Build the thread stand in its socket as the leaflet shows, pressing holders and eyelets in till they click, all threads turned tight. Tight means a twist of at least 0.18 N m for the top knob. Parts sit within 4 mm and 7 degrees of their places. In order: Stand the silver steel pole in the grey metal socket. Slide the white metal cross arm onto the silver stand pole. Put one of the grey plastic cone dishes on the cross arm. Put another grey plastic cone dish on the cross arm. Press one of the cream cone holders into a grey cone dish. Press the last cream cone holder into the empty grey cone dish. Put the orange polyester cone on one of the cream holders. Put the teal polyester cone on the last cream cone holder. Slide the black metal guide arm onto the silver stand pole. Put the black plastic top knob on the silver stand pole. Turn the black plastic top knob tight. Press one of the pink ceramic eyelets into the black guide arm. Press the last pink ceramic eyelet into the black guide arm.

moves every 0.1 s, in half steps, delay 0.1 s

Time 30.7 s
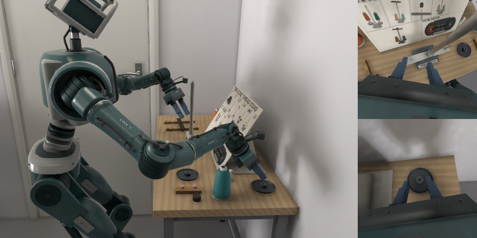C519 R577640486561578512520500402044e488594428 L510614578550582474455500411050e429593639

hold
hold
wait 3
R503498500
hold
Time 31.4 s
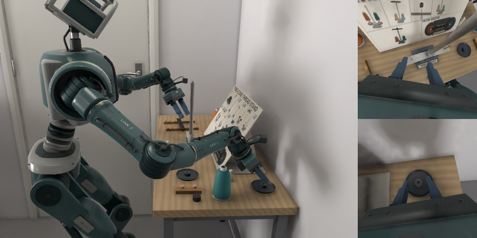C519 R578641486561578511518500402044e488595429 L510614578550582474454500411050e429593639

hold
hold
R501506502
R503516500
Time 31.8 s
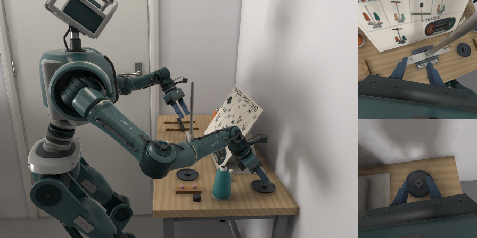C519 R579641486562578511517500402044e489595430 L510614578550582474454500411050e429593639

R504528502
R507532502
R507528502
R506520500
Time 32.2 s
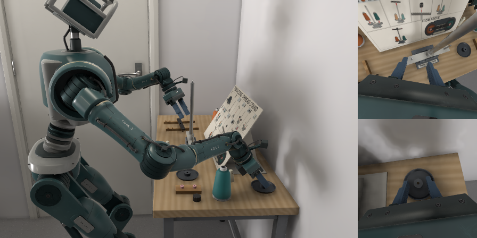C519 R580647486561578511518500402044e489597431 L510614578550582474454500411050e429593639

R503510500
hold
hold
R500500500500500500460
R500500500500500500460
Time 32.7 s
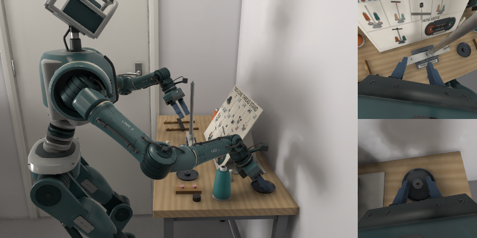C519 R580649486561578511518500402044e489597433 L510614578550582474454500411050e429593639

R500500500500500500460
hold
hold
hold
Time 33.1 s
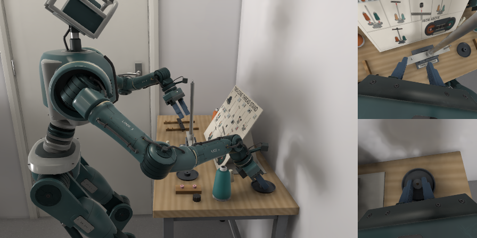C519 R580649486561578511518500402023e489597433 L510614578550582474454500411050e429593639

R500498500
R500488500
R497474500
R484452503
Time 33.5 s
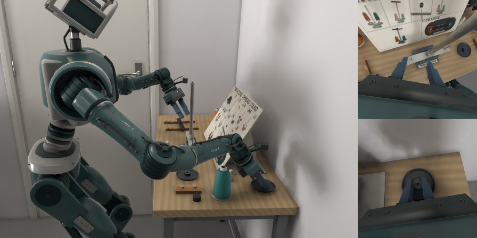C519 R580647486562578511518500402023e489597432 L510614578550582474454500411050e429593639

R467434507500498500500
R449424511500496500500
R438420513498496501500
R432418515498494501500
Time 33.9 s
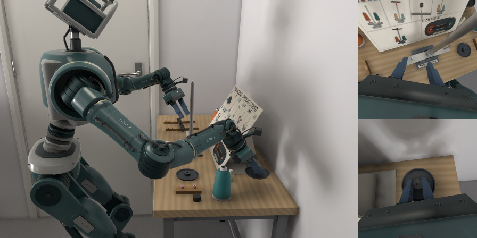C519 R572633488562578512519500402023e488593427 L510614578550582474454500411050e429593639

R432418518500494500500
R434420524500492500500
R433424532498490501500
R434428545498488501500
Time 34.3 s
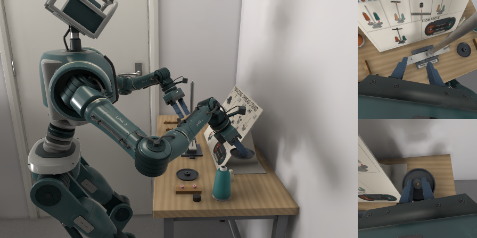C519 R558616492561578515524500403023e486588420 L510614577550582474454500411050e429593639

R435436557498484501500
R437460574498480501500e523504533
R440486587500478500500
R445510593500478500500
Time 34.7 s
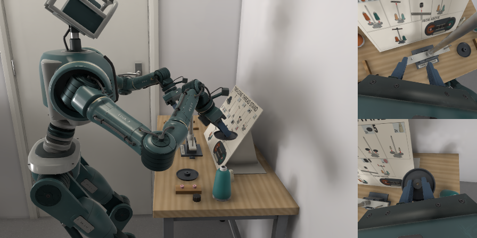C519 R544605504558578521536499407023e490586424 L510614578550582474454500411050e429593639

R446524595501476502500
R445530593501476502500
R442530590503478500500
R440526590503478500500
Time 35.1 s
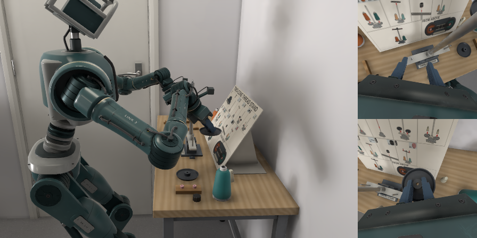C519 R532610524554578531551499414023e494590434 L510614578550582474454500411050e429593639

R438526588501480502500
R445530578501482502500
R458534562500486500500
R476532536500490500500e491524523
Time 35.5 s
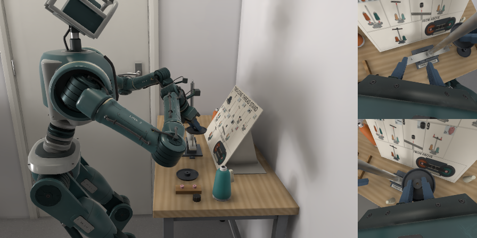C519 R520616541548578539562501422023e495595446 L510614578550582474454500411050e429593639

R490528513
hold
R500506497
L500500500
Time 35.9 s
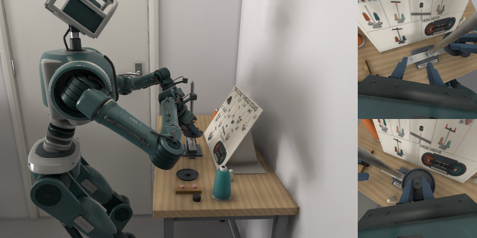C519 R517621544547578541565501424023e494599449 L510614577550582474454500411050e429593639

R500500500
R500502500
R500506500
R500514500
R502522499
R502528499
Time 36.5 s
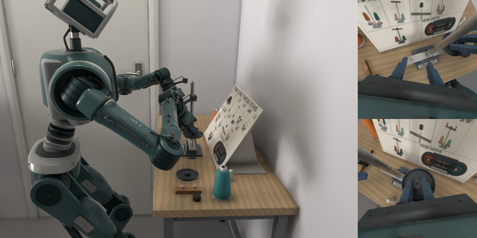C519 R517622544547578541565501424023e493599449 L510614577550582474454500411050e429593639

R500540500
R500552500
R500546500
R499530498
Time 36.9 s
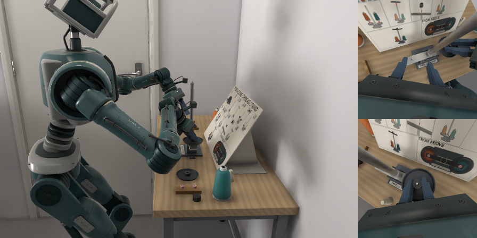C519 R517630544547578540565501424023e491602448 L510614577550582474454500411050e429593639

R497514500
hold
hold
R500500500500500500522 L500500500500500500494
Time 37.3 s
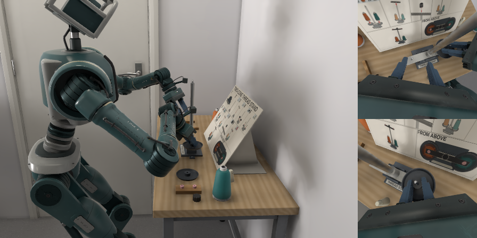C519 R517634543547578541565501424023e490604447 L510614577550582474454500411050e429593639

R500498500 L499500498
R499488498 L497502490500502500500
R496474495 L492506475
R501452483500502500500 L483512452500504500500
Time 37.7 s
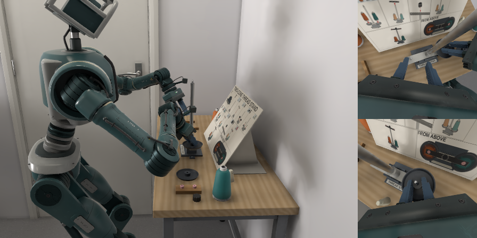C519 R517633543547578541565501424023e490603447 L509614576550582473454500411044e429593639

R511436467498506501500 L475516430500506500500
R533432449498510501500 L471518412500508500500
R548436436500512503500 L470522402500508500500
R558436433500514503500 L475526398499508498500
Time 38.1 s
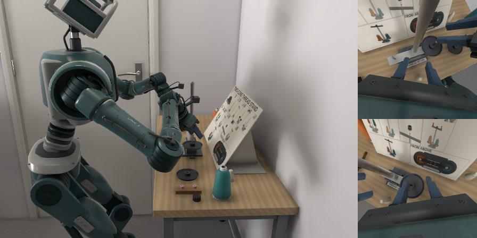C519 R521620535549579538561500421045e493598443 L504618561549582471450500413044e434598633

R564434436498516501500 L479530397499506498500
R567432443498516501500e510464481 L486534399499506498500
R566432448500516503500 L495538400499506498500
R562438453500518503500 L506542401499506498500
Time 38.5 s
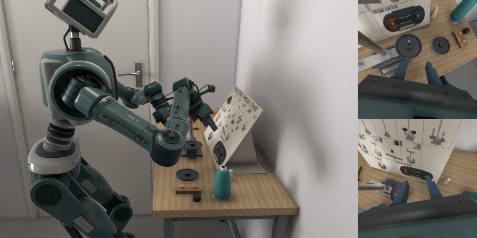C519 R535606523551580532551501414045e495589436 L501624539548582469446500416044e442606621

R556446458497520503500 L514542402499506498500
R542460470497516503500 L522542405499504498500
R526474481498510501500 L528542409499502498500
R511490491500506500500 L531538416497502497500
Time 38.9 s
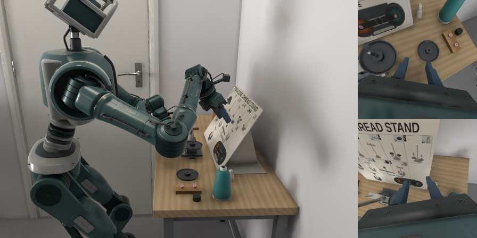C519 R546596515553581524541501409045e498582436 L505633519548581467443500418044e449612605

R503498497 L531532427
L522524448
R500500500 L513514468
L507506486
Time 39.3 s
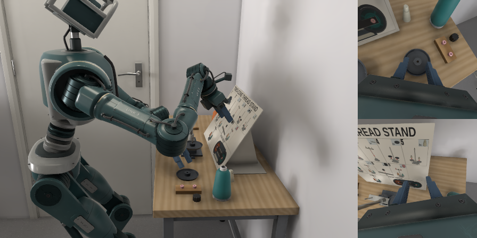C519 R547595514554581523539501408045e498582436 L510640505549580466442500418044e453614591

hold
hold
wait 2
L502508499
L504516499
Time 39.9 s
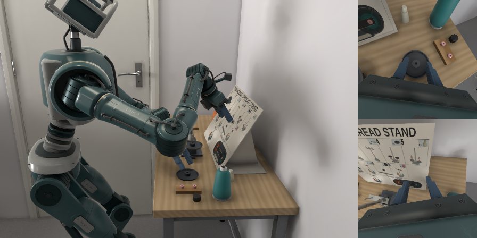C519 R547595514554581523539501408045e498582436 L511640504549580465442500418044e454614589

L505526496
L506532495
L505530496
L503522497
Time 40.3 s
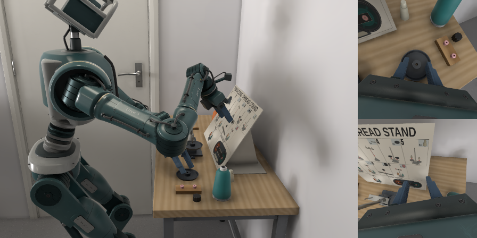C519 R547595514554581523539501408045e498582436 L512645503549580465442500418044e453615589

L502510499
hold
hold
L500500500500500500460
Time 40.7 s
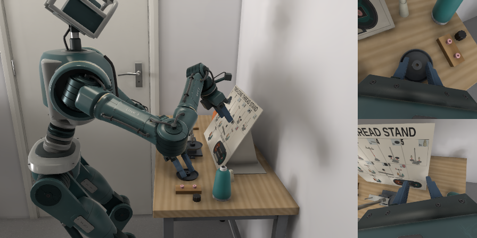C519 R547595514554581523539501408045e498582436 L512648503549580465442500418044e452616588

L500500500500500500460
L500500500500500500462
hold
hold
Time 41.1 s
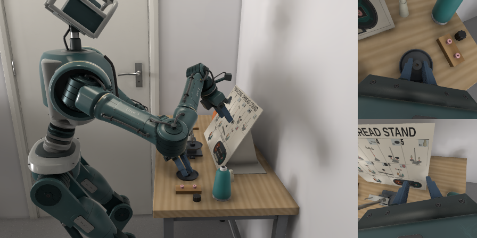C519 R547595514554581523539501408045e498582436 L512648503549580465442500418023e452616588

hold
L500494500
L500482500
L492464509500498500500
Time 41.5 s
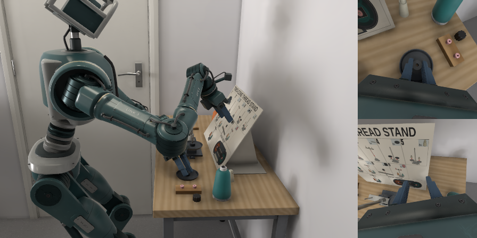C519 R547595514554581523539501408045e498582436 L512647503549580465442500418022e452616588

L475448526500496500500
L460438546500492500500
L456436566501488502500
L463442581501482502500
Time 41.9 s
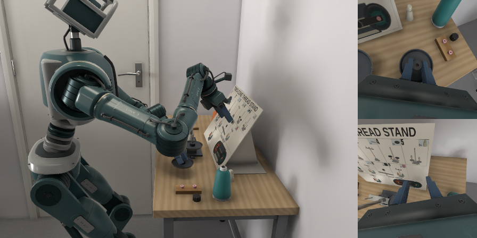C519 R547595514554581523539501408045e498582436 L507636510550580467446500416022e452614593

L478448595501478502500
L490452603501478502500
L498454606501476502500
L498454606501476502500
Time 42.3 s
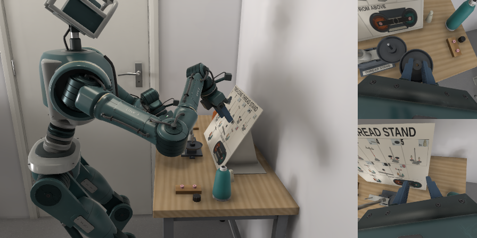C519 R547595514554581523539501408045e498582436 L502625530554581475459500409022e448613605

L498454606501476502500
L498454606501476502500
L498454606500476500500e475458570
L501456607500474500500e473446577
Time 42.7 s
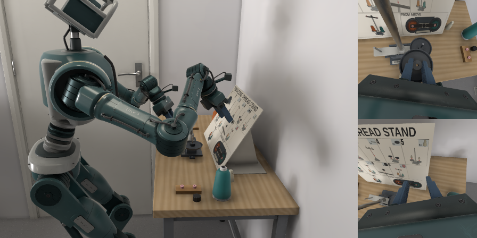C519 R547595514554581523539501408045e498582436 L501615552557581485475500403022e443608618

L505458608502474499500e467450569
L524476597502476499500e467468548
L554506577502480499500
L575532552500484500500
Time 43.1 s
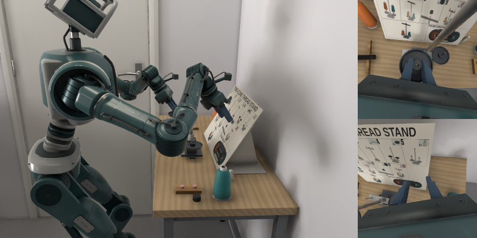C519 R547595514554581523539501408045e498582436 L504608573559581496493500400022e436598632

L574546532499490498500
L554548515500494497500
L525542505
L506528498
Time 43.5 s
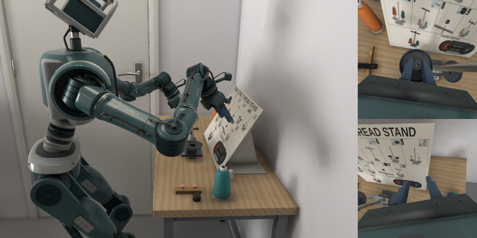C519 R547595514554581523539501408045e498582436 L517617579560580500500500400022e436600631

hold
L500504500
hold
hold
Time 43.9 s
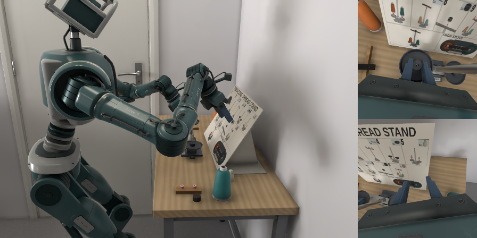C519 R547595514554581523539501408045e498582436 L517620579560580500500500400022e435601630

L499508498
L500514497
L502522499
L500528500
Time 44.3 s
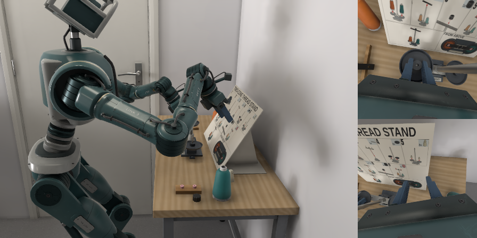C519 R547595514554581523539501408045e498582436 L517622579560580500500500400022e434602630

L498542501
L500550500
L500544500
L500530500
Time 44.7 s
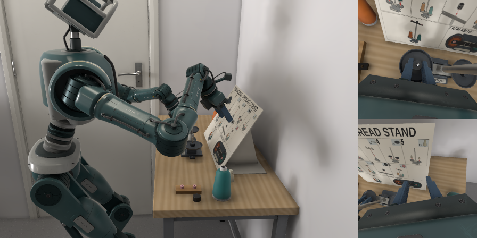C519 R547595514554581523539501408045e498582436 L517631579560580500500500400022e432604630

L500514500
hold
hold
L500502500500500500522
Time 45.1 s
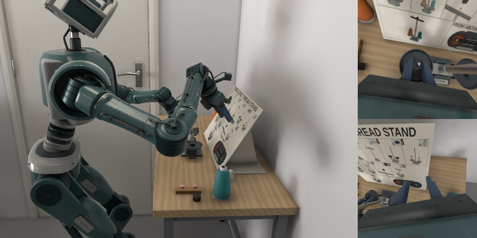C519 R547595514554581523539501408045e498581436 L517633579560580499500499400022e430605629

L498500501
L497490500
L490478498
L473468486500504503500
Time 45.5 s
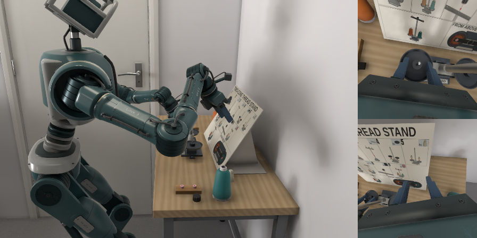C519 R547595514554581523539501408045e498582436 L517632579560580499500499400044e430605630

L451472476501508504500
L431492458501512504500
L417516447501516507500
L417526444501518507500
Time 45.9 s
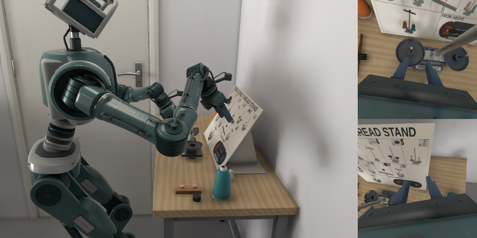C519 R547595514554581523539501408045e498582436 L505628572558582496493500400044e429605631

L426524452501516507500
L446518464500510506500
L466510479500506503500
L485506489
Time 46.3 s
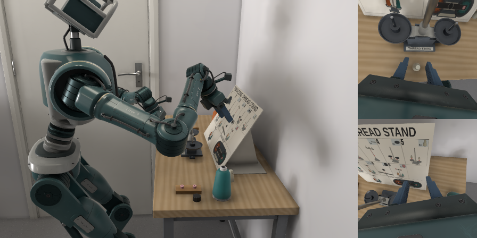C519 R547595514554581523539501408045e498582436 L492633563554584491483500401044e425608630

L495502497
hold
hold
L503506500500500500490
L504512499
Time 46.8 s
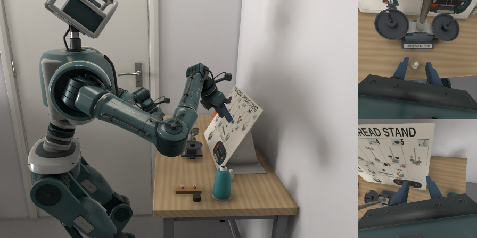C519 R547595514554581523539501408045e498582436 L490633562553584490483500402044e424608630

L504522499
L504528499
L506528500
L504518499
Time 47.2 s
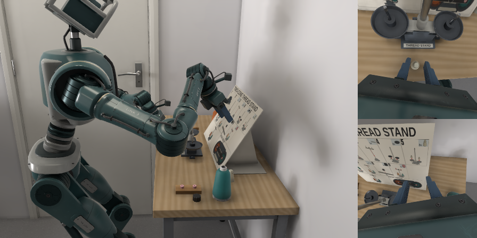C519 R547595514554581523539501408045e498582436 L491637562553584490483500402034e423609629

L502508499
hold
hold
L501500502501500502466
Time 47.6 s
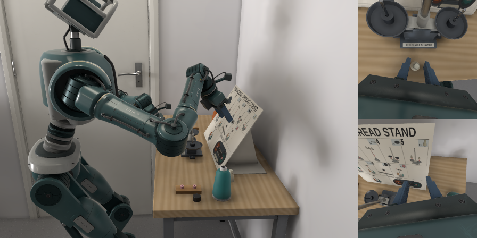C519 R547595514554581523539501408045e498582436 L492640562553584490483499402034e422610629

hold
hold
hold
hold
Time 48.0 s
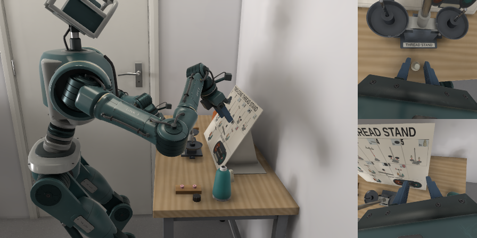C519 R547595514554581523539501408045e498582436 L492640562553584491483500402032e423610629

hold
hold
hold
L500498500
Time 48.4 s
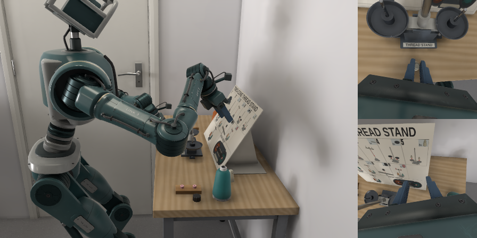C519 R547595514554581523539501408045e498582436 L492640562553584491483500402013e423610629

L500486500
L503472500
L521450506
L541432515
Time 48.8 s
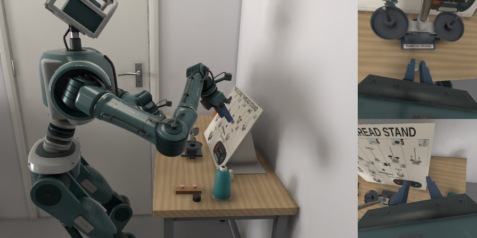C519 R547595514554581523539501408045e498582436 L493636562553584491483500402013e424609629

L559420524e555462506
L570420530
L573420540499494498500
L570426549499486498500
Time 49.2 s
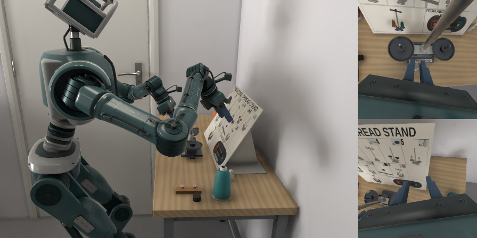C519 R547595514554581523539501408045e498581436 L505619568553584491483500401013e434602630

L562444552500478500500
L552466550502474499500
L531496531502482499500
L513516513
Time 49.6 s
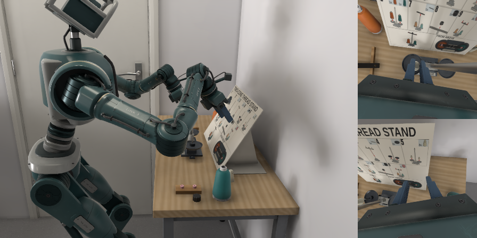C519 R547595514554581523539501408045e498581436 L517609578554584499498500400013e442596629

L501520502
hold
hold
hold
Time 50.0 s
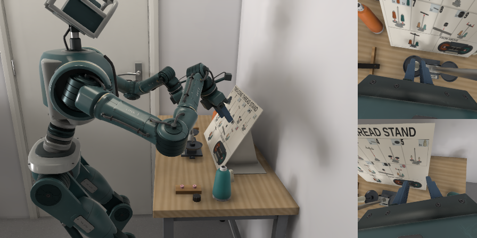C519 R547595514554581523539501408045e498581436 L518612579554584499499500400013e441597629

L499502498500500503500
L500506500
L500512500500500503500
L500516500
L500522500
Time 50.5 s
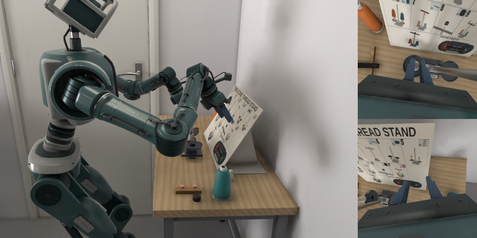C519 R547595514554581523539501408045e498581436 L518613579553585499499500400013e441597629

L498528501
L498532501497500500500
L500532503494500500500
L500542500
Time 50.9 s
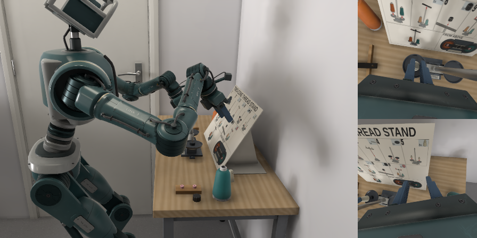C519 R547595514554581523539501408045e498581436 L518617579553585499499499400013e439599629

L500544500
L499550498
L499556498
R504502502 L499546498
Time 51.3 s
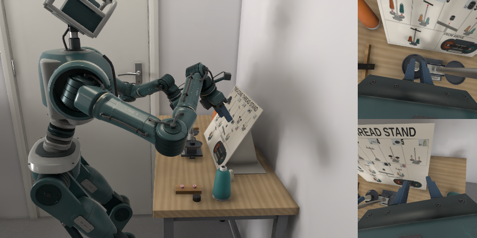C519 R546595514554581523539501408045e498581436 L518621579555583497499497400013e436601630

L497538497
L497530497502500509500
L497518497
L497508497504502507500
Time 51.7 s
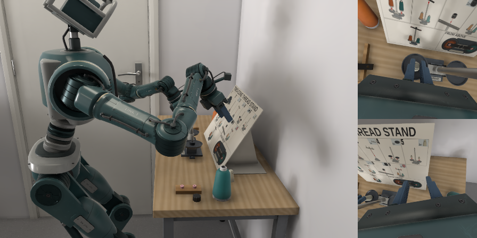C519 R547595514554581523539501408045e498582436 L518622579556583498499498400013e436601630

L499498496
L499496496504500505500
L499498498
hold
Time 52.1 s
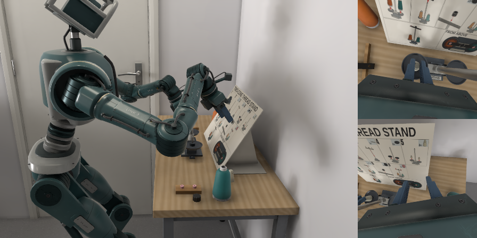C519 R547595514554581523539501408045e498582436 L518622579553585500499500400013e438601629

hold
R502510496500500500490 L500498500500500500521
R502524490 L500494500
R505544481500502500500 L497486500
